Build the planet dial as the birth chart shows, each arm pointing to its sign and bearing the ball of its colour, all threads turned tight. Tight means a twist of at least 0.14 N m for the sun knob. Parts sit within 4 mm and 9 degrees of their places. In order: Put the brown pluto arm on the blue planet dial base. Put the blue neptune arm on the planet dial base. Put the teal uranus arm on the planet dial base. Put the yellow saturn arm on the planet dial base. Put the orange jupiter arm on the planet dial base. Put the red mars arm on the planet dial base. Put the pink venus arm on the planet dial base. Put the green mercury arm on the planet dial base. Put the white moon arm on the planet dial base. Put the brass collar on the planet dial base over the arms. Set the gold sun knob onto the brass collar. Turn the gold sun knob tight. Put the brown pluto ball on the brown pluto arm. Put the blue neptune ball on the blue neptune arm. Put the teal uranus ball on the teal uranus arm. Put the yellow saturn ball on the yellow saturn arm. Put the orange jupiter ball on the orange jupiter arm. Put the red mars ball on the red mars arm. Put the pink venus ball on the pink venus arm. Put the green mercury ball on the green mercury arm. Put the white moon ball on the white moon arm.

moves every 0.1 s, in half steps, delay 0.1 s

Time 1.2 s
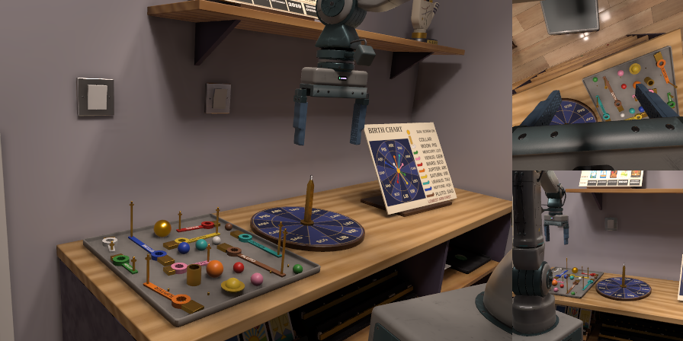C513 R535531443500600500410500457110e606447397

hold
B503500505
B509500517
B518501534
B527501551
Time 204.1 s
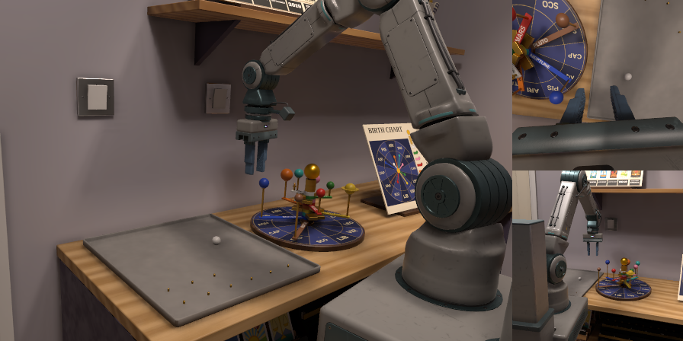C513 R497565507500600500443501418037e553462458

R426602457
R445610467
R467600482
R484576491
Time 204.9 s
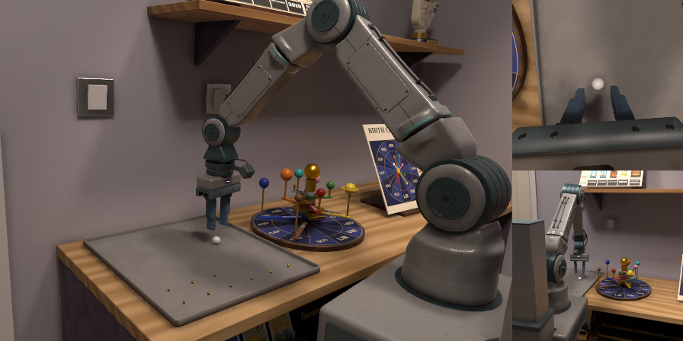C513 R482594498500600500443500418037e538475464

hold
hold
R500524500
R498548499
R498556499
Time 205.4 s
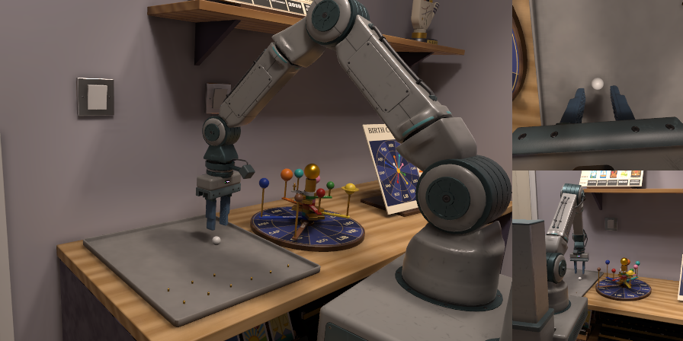C513 R482597497500600500443500418037e536478465

R499544502e487526520
R500524500
R502510501
hold
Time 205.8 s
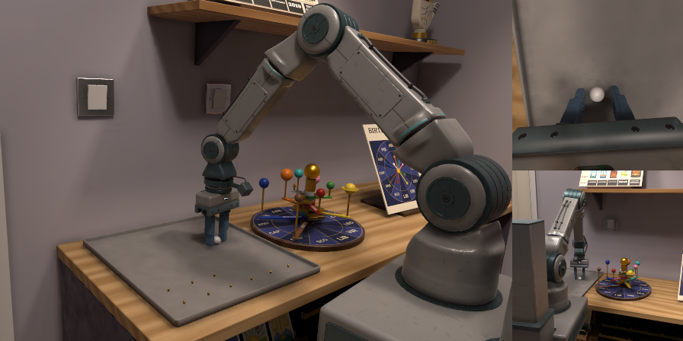C513 R482605498500600500443500418037e534481468

hold
R500498500500500500463
hold
hold
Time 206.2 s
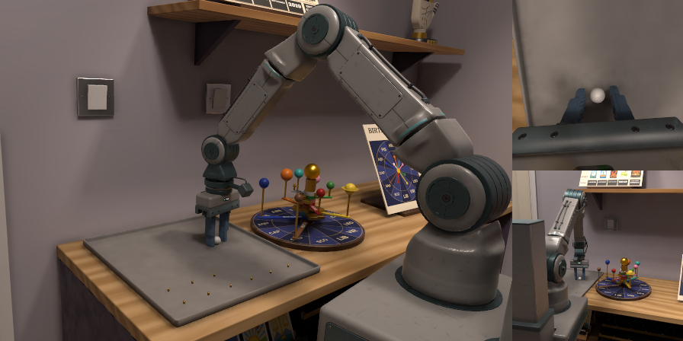C513 R482605497500600500443500418021e534481468

hold
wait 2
R500476500
R501446503
R510414508500504500500
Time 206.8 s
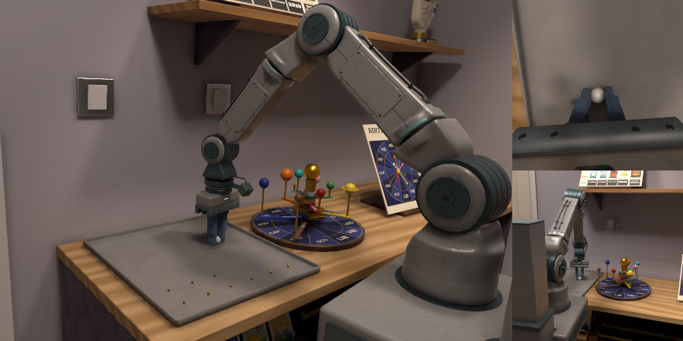C513 R482602498500600500443500418021e536478466

R520396518500508500500
R539396533498512499500
R557408550498516499500
R572428565500518500500
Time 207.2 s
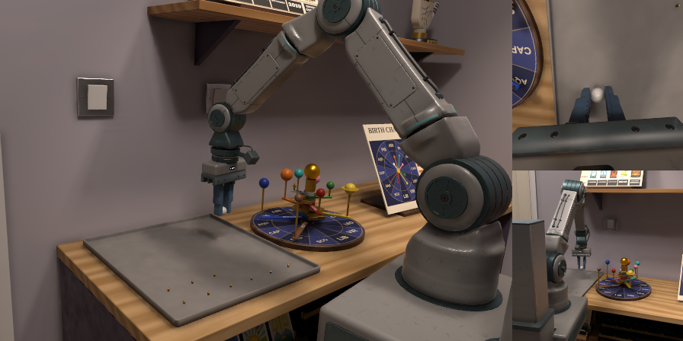C513 R487582502500600500438500421021e547468462

R579442571500518500500
R584456576500520500500
R588466581500520500500
R589476583500520500500
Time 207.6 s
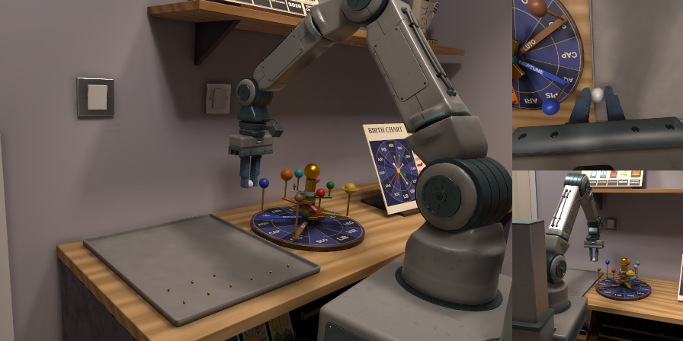C513 R504570518500600500428500431021e557464464

R590482582500518500500
R588492581500516500500
R585500577500512500500
R568510563500508500500
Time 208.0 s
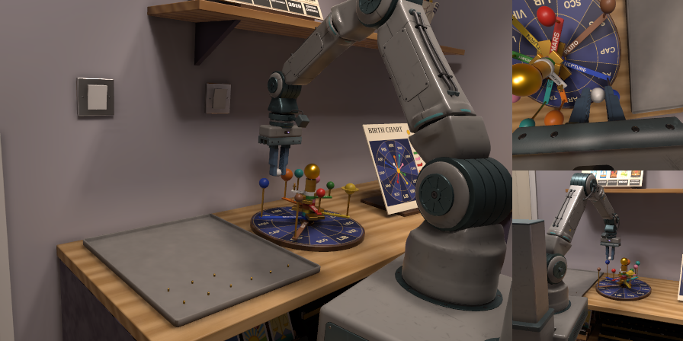C513 R522567535499600500420500440021e563466470

R549516543
R522512522
R508504507501500498500
hold
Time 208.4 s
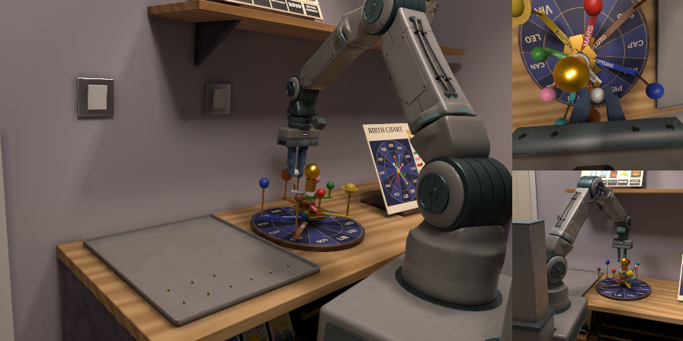C513 R530570543500600500418499442021e565468473

hold
hold
R498512499
R499522497
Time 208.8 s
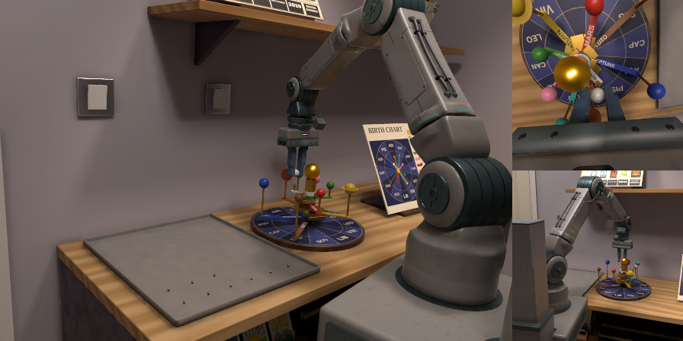C513 R530570543500600500418500442021e565468473

R501526498
R502522501
R502520501
R500518500
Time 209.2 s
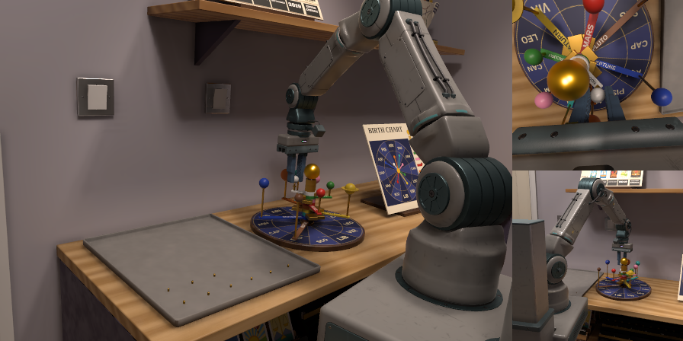C513 R531575542500600500418500442021e564470475

hold
hold
hold
R500500500
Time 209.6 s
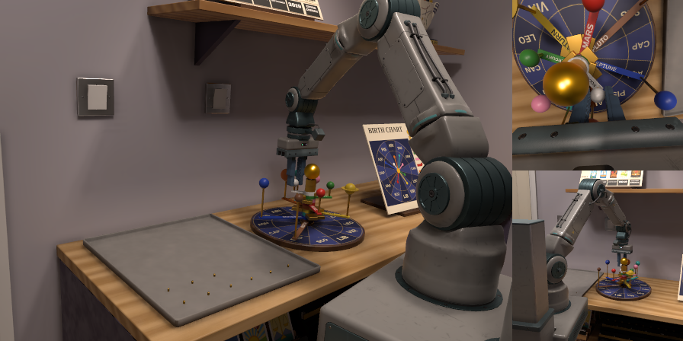C513 R531576542500600500418500442021e564470475

hold
R500500500500500500540
R500500500500500500540
R500500500500500500540
R500500500500500500529
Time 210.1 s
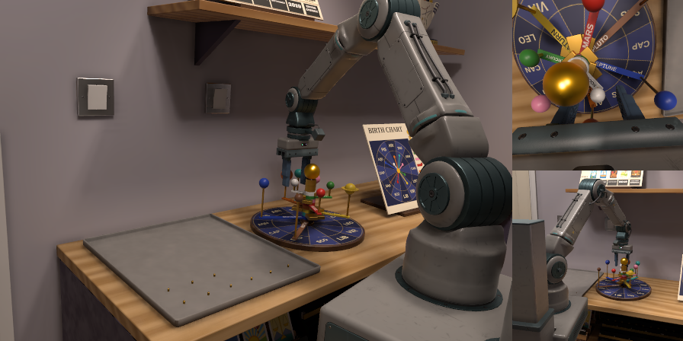C513 R531576542500600500418500442061e564470475

hold
hold
hold
hold
R498474499
